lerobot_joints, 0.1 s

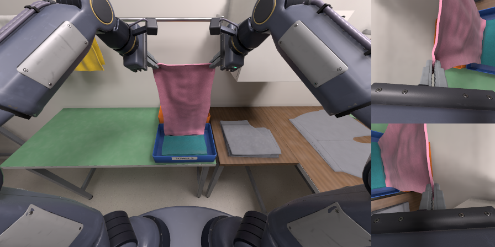R joints -45 10 -18 66 -11 65 -78, 519 -99 459, 67 34 -66, 70 1 71, 3. L joints -46 9 -21 66 -11 65 -78, 517 113 458, 67 -32 -67, -71 -1 -71, 4. Torso joints 387. Base. Head 0 45. Camera 53 0 623, 71 0 -71, 0 -100 0
{"right_j1.pos": -44.7, "right_j2.pos": 9.9, "right_j3.pos": -18.4, "right_j4.pos": 65.6, "right_j5.pos": -11.2, "right_j6.pos": 65.0, "right_j7.pos": -77.8, "right_grip.pos": 2, "left_j1.pos": -46.2, "left_j2.pos": 8.9, "left_j3.pos": -21.0, "left_j4.pos": 66.3, "left_j5.pos": -11.5, "left_j6.pos": 65.4, "left_j7.pos": -77.7, "left_grip.pos": 4, "t1.pos": 386.5, "forward.pos": 0.0, "left.pos": 0.0, "turn_left.pos": 0.0, "pan.pos": 0.1, "tilt.pos": 45.1}

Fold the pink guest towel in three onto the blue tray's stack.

{"right_j1.pos": -46.4, "right_j2.pos": 7.4, "right_j3.pos": -17.9, "right_j4.pos": 69.0, "right_j5.pos": -13.5, "right_j6.pos": 64.9, "right_j7.pos": -75.7, "right_grip.pos": 0, "left_j1.pos": -47.8, "left_j2.pos": 6.2, "left_j3.pos": -20.5, "left_j4.pos": 69.8, "left_j5.pos": -13.8, "left_j6.pos": 65.1, "left_j7.pos": -75.5, "left_grip.pos": 0, "t1.pos": 386.5, "forward.pos": 0.0, "left.pos": -0.2, "turn_left.pos": 0.0, "pan.pos": 0.1, "tilt.pos": 45.1}
